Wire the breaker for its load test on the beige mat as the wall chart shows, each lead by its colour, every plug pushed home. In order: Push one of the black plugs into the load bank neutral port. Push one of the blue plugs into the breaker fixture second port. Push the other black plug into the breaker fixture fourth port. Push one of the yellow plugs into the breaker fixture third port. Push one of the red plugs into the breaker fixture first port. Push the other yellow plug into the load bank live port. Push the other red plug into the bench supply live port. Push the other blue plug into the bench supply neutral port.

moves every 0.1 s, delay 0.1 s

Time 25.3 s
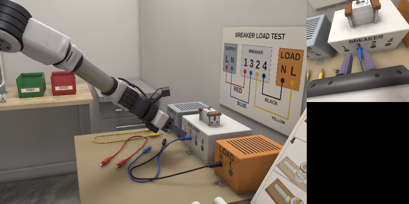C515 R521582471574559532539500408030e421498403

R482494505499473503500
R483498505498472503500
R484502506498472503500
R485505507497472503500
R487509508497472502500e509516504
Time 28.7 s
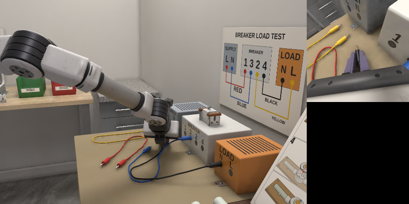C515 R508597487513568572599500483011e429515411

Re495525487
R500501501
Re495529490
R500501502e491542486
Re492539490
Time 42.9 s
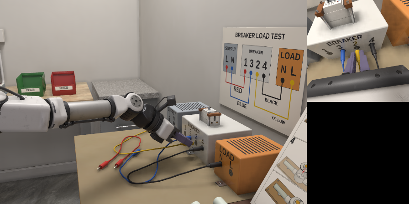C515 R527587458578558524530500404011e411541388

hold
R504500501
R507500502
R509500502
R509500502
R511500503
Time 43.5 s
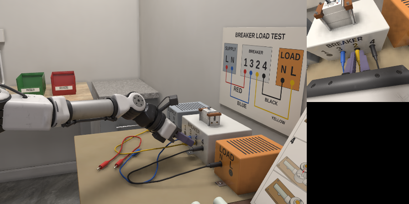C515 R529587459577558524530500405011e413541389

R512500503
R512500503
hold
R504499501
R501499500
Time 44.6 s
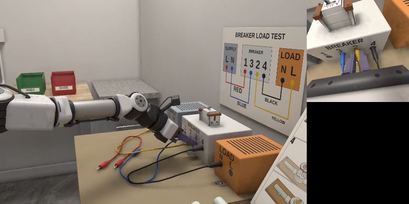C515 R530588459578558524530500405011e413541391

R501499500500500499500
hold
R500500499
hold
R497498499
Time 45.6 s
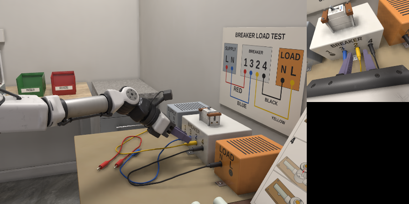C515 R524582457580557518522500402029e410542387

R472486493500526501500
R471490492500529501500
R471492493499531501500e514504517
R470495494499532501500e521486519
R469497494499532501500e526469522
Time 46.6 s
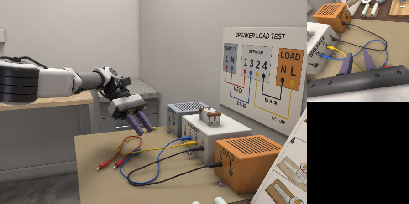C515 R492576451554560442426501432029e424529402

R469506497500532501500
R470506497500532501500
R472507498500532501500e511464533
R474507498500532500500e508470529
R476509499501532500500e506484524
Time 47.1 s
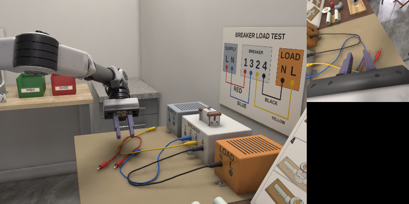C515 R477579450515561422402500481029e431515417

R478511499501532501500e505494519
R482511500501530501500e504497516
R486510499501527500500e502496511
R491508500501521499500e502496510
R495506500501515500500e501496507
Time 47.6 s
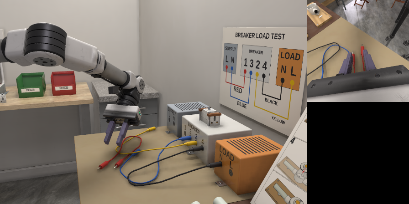C515 R467585449474562426406500534029e433510427

R497504500501508500500e501498504
R499501499500503500500
R499500500500501500500
hold
hold
R497504495e499494500
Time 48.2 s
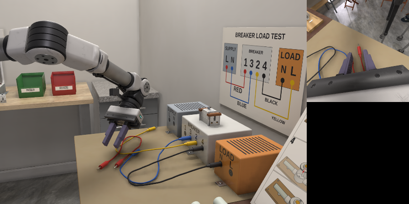C515 R466586450466563430410500544029e434509429

R494510489e498491499
R491517483e498491498
R490522481e498491499
R492521485e500495503
R495517492e501500504
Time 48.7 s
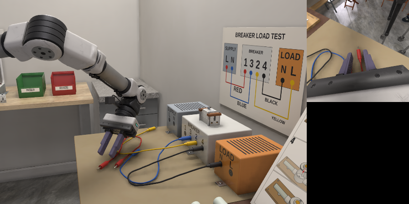C515 R462593443466562430410500543029e433506428

R498511497e501501504
R499506500e501501503
R500503500e500500501
hold
hold
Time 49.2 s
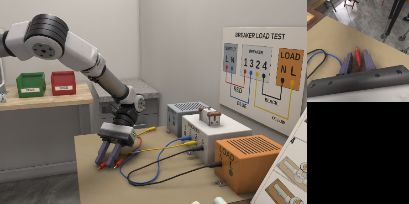C515 R461598441466563430410500543029e433506430

R500501500500500500470
hold
hold
hold
hold
hold
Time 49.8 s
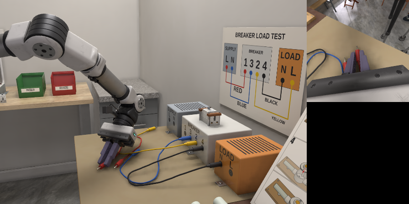C515 R461598441466563430410500543011e433506430

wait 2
R500496500500499500500
R501491500500497500500
R505483501500491500500
R508478503500484500500
R511477505500477500500e494480497
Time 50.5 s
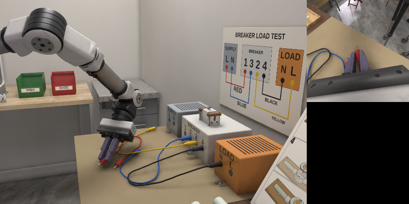C515 R462593442473563427406500535011e433502430

R513478507500473500500e494485492
R516482508500471501500e494489489
R519485511500470501500e495492490
R521488513500470500500e496497488
R522490515500469500500e496499486
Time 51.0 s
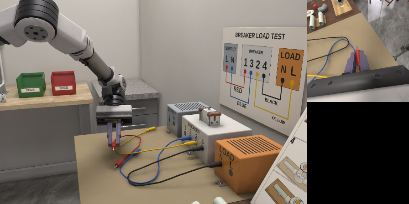C515 R471583446511563423401500485011e430495427

R523494516500469500500e496504483
R525496518501470500500e496503484
R526498520501470500500e496507482
R526499521500469500500e496506483
R526502521500469500500e495511479
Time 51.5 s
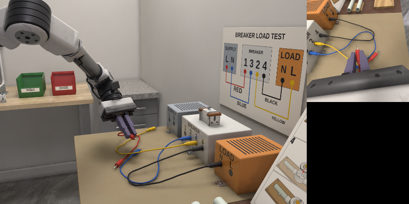C515 R483580456550563441424500435011e428496419

R527503521501469500500e494508480
R528505521501470500500
R528506522501470500500
R527508521501469500500
R527508520501469500500
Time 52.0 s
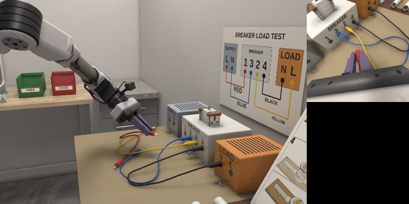C515 R496582466572563471464499407011e425499410

R526509519501469500500e494502488
R525510518501471500500e495510486
R523509516501474500500e497516487
R522508513501479500500e499516491
R518506509501486500500e502509500
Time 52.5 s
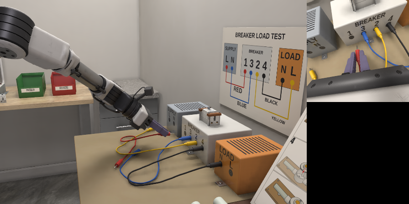C515 R511586476577563515519499402011e423503404

R514505506501493500500
R510503503500497500500
R506501501500499501500
R503500500
hold
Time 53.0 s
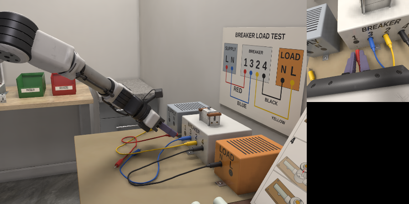C515 R516588479574563523529500404011e424505405

hold
hold
R502500501
R505500502
R506500502
R506500502
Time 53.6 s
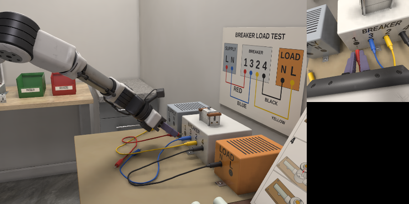C515 R518588479574563523529500404011e424505406

R506500502
R506500502
R505500501
R504500501
R503500501
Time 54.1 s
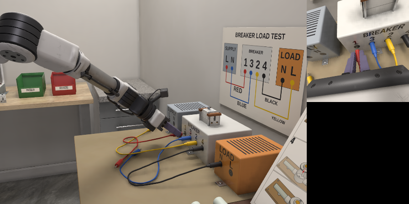C515 R521588480574563523529500404011e426505408

hold
hold
hold
R504500502
R507500503
R509500503
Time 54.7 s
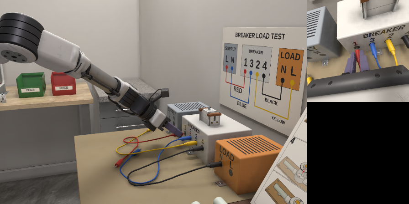C515 R521588480574563523529500404011e426506408

R509499503
R512499504
R513500504
hold
hold
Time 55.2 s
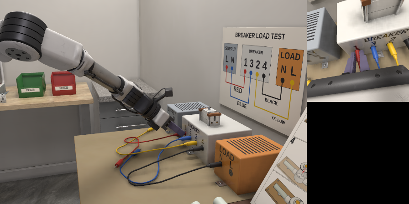C515 R524588481573564523529500404011e427505411

R505500502e501504500
R502500501e499502497
R501500500e499504496
Re500504498
hold
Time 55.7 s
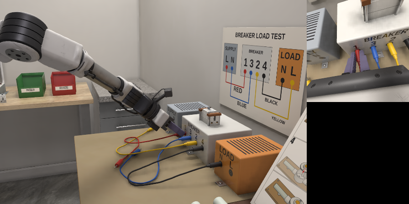C515 R524588481574564523529500404011e427505411

hold
R501499501500500499519
hold
hold
hold
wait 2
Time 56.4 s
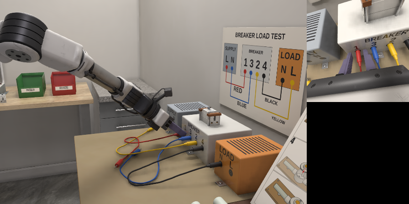C515 R524587481574563523529500404030e427506411

R498499499
R494495500
R487490504500497500500
R477484510501492499500e489495481
R467482519501486499500e487495478
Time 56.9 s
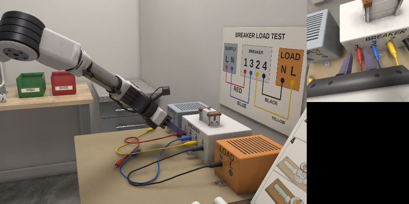C515 R522586482574563523530500405030e426504409

R459485529501480498500e488497480
R456492539501475498500e492502486
R458501544502473498500e497511491
R464508543502473498500e502512499
R472514537502475499500e506508507
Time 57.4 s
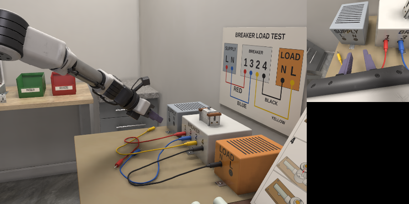C515 R503580495565560547559499419030e421505400

R481515527502480499500
R490511517502486500500
R496507508501492500500
hold
hold
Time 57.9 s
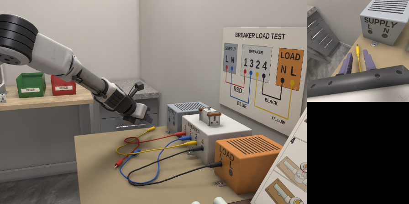C515 R492586511545557569584500445030e424506404

hold
R503504505500502500500
R507509512500503500500
R510516518500504500500
R512520520500505500500
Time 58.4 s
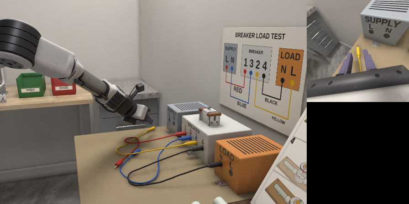C515 R493587512545557568583500444030e425510406

R509520516500504500500
R505517510
R502512503
R500507501500501500500
hold
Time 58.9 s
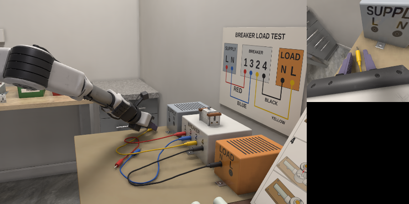C515 R497597520549557566580500440030e429523411

hold
hold
R500500500500500500470
hold
hold
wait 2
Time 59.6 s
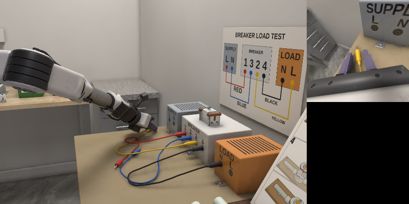C515 R497597519550557565579500439025e429524410

hold
hold
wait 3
Re500504500
Re497511495
R500500500e495519492
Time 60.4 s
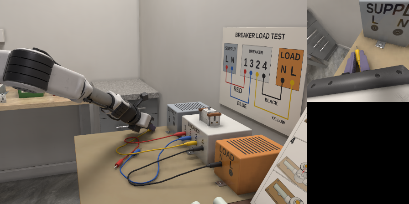C515 R497597519550557565579500439011e428524410

R500500500e495524493
Re494526493
R500500501e493528494
Re491532494
R500500501e489536495
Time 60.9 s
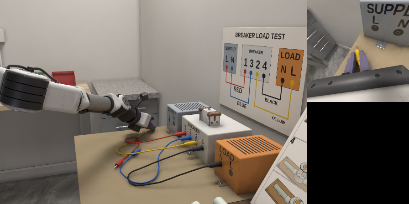C515 R497597520550558565579500439011e426536407

Re488536497
R500496500e491526499
R500490499e496509498
R501478496
R502464492500501500500
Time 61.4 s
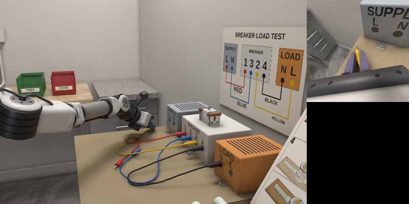C515 R497595519550557565579500439011e421550405

R502453486500503500500
R502448478500505500500
R504449469500507500500
R505452461500507500500e487471474
R505459454500507500500e482473471
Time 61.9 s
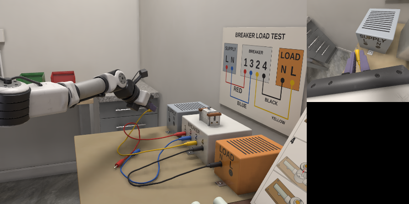C515 R498575512553557562576500435011e419538397

R505465448500508500500e478476470
R506472444500508500500
R507478442500507500500
R508485439500507500500
R508490438500508500500
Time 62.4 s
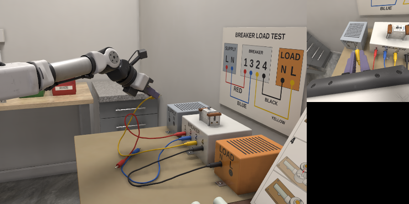C515 R501555482562557553565500424011e407527381

R510494437500508500500
R511499437500507501500
R513505438500507500500
R515510439500507500500
R517515440500508500500
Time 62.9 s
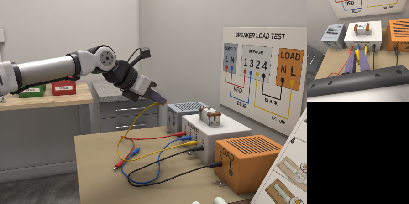C515 R506553449569557545555500416011e393527371

R519519442500508500500
R522524446499508500500
R525530451499509500500
R528535458500509500500
R531539466500509500500
